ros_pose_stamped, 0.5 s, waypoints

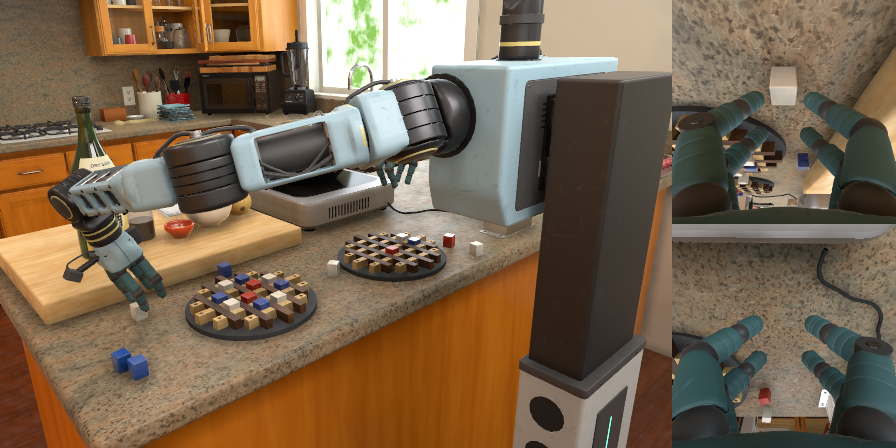R 534 -234 120, -1 0 -100, 3 -100 0, 34, tips 19 -25 131, 19 25 131, -19 25 131, -19 -25 131. L 481 485 43, 2 -38 -93, 100 7 -1, 33, tips 18 24 131, 19 -24 131, -19 -23 131, -19 24 131. Base. Camera -426 784 469, 73 -61 -32, -65 -76 -2
right_pose: {position: {x: 0.5343, y: -0.2335, z: 0.1197}, orientation: {x: 1.000, y: 0.013, z: -0.003, w: 0.000}}
right_gripper: {position: 0.0343}
right_thumb: {thumb_x: 0.0186, thumb_y: -0.0251, thumb_z: 0.1313}
right_index: {index_x: 0.0186, index_y: 0.0253, index_z: 0.1306}
right_middle: {middle_x: -0.0186, middle_y: 0.0249, middle_z: 0.1309}
right_ring: {ring_x: -0.0186, ring_y: -0.0248, ring_z: 0.1310}
left_pose: {position: {x: 0.4808, y: 0.4851, z: 0.0433}, orientation: {x: 0.670, y: 0.717, z: -0.133, w: 0.138}}
left_gripper: {position: 0.0327}
left_thumb: {thumb_x: 0.0184, thumb_y: 0.0245, thumb_z: 0.1310}
left_index: {index_x: 0.0186, index_y: -0.0244, index_z: 0.1314}
left_middle: {middle_x: -0.0186, middle_y: -0.0234, middle_z: 0.1312}
left_ring: {ring_x: -0.0186, ring_y: 0.0237, ring_z: 0.1308}
base: {forward: 0.0000, left: 0.0000, turn_left: 0.000}

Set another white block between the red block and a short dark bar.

right_pose: {position: {x: 0.5343, y: -0.2331, z: 0.1199}, orientation: {x: 1.000, y: 0.018, z: -0.002, w: 0.000}}
right_gripper: {position: 0.0344}
right_thumb: {thumb_x: 0.0186, thumb_y: -0.0255, thumb_z: 0.1309}
right_index: {index_x: 0.0186, index_y: 0.0254, index_z: 0.1306}
right_middle: {middle_x: -0.0186, middle_y: 0.0243, middle_z: 0.1303}
right_ring: {ring_x: -0.0186, ring_y: -0.0251, ring_z: 0.1309}
left_pose: {position: {x: 0.4810, y: 0.4851, z: 0.0359}, orientation: {x: 0.670, y: 0.717, z: -0.132, w: 0.138}}
left_gripper: {position: 0.0263}
left_thumb: {thumb_x: 0.0184, thumb_y: 0.0195, thumb_z: 0.1310}
left_index: {index_x: 0.0186, index_y: -0.0184, index_z: 0.1314}
left_middle: {middle_x: -0.0186, middle_y: -0.0184, middle_z: 0.1312}
left_ring: {ring_x: -0.0186, ring_y: 0.0197, ring_z: 0.1308}
base: {forward: 0.0002, left: 0.0002, turn_left: 0.000}
